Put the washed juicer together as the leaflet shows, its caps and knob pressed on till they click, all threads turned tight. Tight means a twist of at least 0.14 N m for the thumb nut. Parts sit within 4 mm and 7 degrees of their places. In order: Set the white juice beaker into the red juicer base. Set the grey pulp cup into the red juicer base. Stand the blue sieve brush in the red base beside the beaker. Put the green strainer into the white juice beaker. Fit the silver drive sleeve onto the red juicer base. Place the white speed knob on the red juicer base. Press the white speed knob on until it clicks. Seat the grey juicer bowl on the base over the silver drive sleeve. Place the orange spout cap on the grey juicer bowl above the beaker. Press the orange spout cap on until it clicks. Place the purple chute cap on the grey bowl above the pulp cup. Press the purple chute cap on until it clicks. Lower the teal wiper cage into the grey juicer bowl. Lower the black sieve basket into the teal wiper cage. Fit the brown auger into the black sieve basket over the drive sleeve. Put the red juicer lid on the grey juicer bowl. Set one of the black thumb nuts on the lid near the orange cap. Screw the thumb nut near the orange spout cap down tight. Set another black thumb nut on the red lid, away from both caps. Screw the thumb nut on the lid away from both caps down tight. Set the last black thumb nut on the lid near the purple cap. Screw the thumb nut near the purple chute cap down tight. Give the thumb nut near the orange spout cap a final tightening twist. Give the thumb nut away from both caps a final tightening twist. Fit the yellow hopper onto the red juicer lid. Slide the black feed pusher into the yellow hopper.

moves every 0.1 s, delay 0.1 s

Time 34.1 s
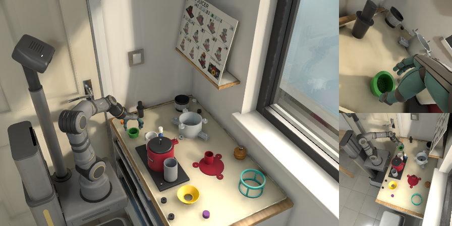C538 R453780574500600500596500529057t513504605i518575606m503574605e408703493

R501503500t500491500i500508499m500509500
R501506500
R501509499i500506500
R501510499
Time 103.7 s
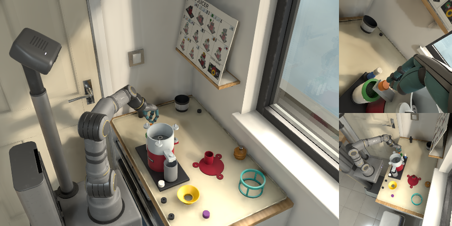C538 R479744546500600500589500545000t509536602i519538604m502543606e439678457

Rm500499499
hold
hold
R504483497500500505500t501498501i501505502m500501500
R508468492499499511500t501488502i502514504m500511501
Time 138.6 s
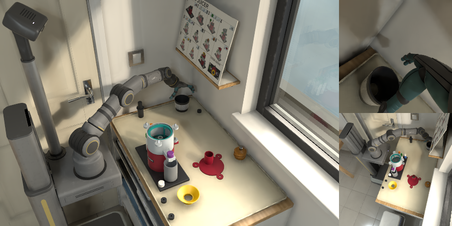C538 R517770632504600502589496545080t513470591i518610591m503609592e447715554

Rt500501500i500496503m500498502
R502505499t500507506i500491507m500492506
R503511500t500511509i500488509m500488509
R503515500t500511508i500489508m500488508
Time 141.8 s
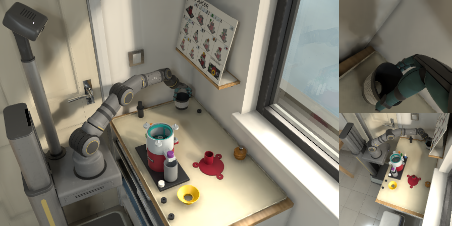C538 R517769629504600502589496545080t512491604i518585605m503584606e447713553

R492454450
R491456447500503500500
R491458446500503501500
R491459445499503501500
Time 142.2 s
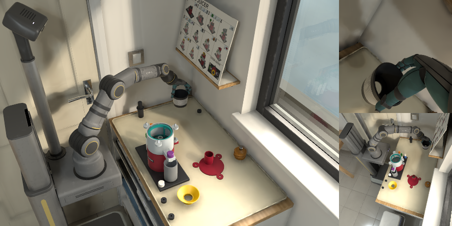C538 R514753612504600502591495542080t512491604i518584605m504583605e440695540

R491461444499503501500
R490462443499504500500
R489464443500505500500
R489465443500505500500
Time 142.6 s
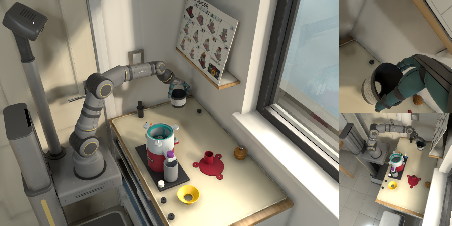C538 R511741594504600502592496538080t512491604i518584605m504583605e431684526

R489467441500506501500
R489468440499506501500
R488470439499507501500
R487472439499508500500
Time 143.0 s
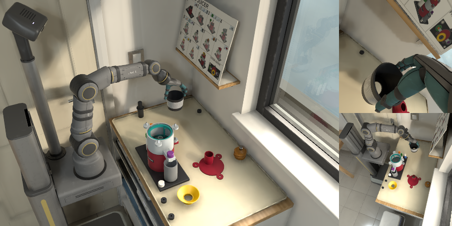C538 R506727571504600502595496531080t512491604i518584605m504583605e419678514

R486475438499509500500t501522503m500494500
R485478438500510500500
R483482437500512501500
R481487437500514501500
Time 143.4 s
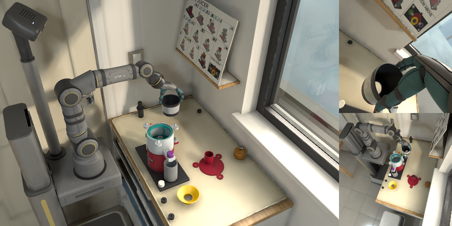C538 R501719549505600501598495520080t512491604i518584605m503583605e406677505

R478495437499516501500
R478504443499517501500
R482515456499514501500
R488520472499510500500
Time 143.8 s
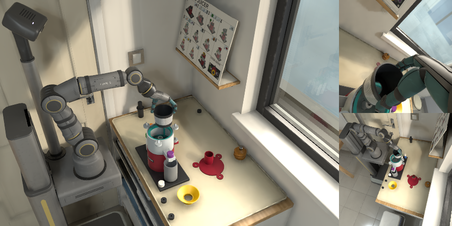C538 R493718527504600501600496501080t512491604i518584605m503583605e393680499

R495515486499506500500
hold
R501501499
hold
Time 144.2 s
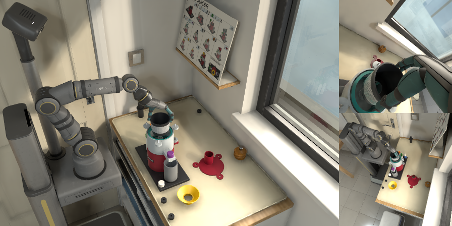C538 R491723522504600500600496494080t512491604i518584605m503583605e388682498

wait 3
R501500501
hold
hold
R502500500
hold
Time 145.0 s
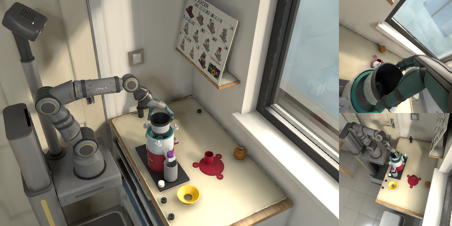C538 R491723522504600499600496494080t512491604i518584605m503583605e388682498

hold
R499508500
R498516500501500501500
R499522500
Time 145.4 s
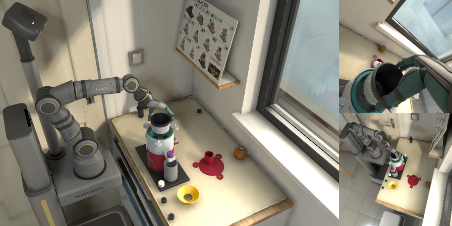C538 R491724523504600499600496494080t512491604i518584605m503583605e388682498

R500523500
R501524500
R500523500
R501522500
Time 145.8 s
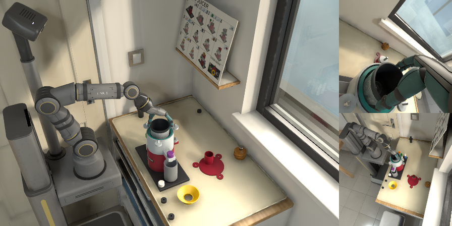C538 R490733523503600500600497494080t512491604i518584605m503583605e388682498

R501519500
R501513500
hold
hold
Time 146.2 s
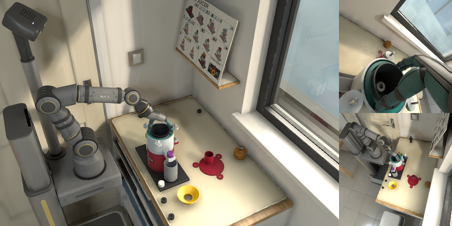C538 R490739523503600500600497494080t512491604i518584605m503583605e388681499

hold
R501502499t501511502i499493501m500497500
R501503499t500499500i500499500m500499500
Ri500501500m500501500
R501502500t500499500i500502500m500502500
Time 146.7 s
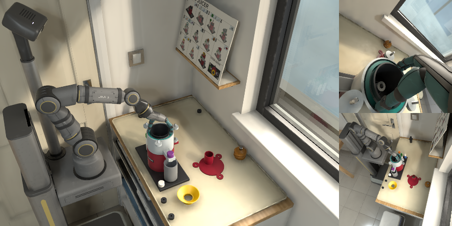C538 R490739522503600500600497494080t513489603i518585605m503583605e388681499

Rt500499499i500502500m500504500
R501500501t500498499i500502500m500504500
R505488504t500493496i500507497m500512497
R511474511501501500500t501492496i500506497m500513496
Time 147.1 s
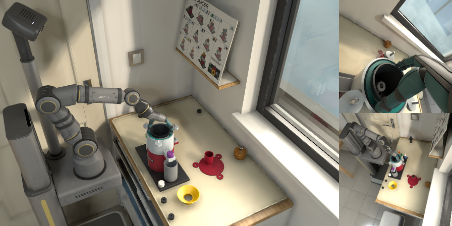C538 R490739523503600500600497494080t512489603i518588605m503585605e388681499

R522469524503503499500t501495497m500509497
R532475536504505498500t500499500i500503498m500502499
R540490543505506497500t500502501i500503498
R544504545505507497500m500498501
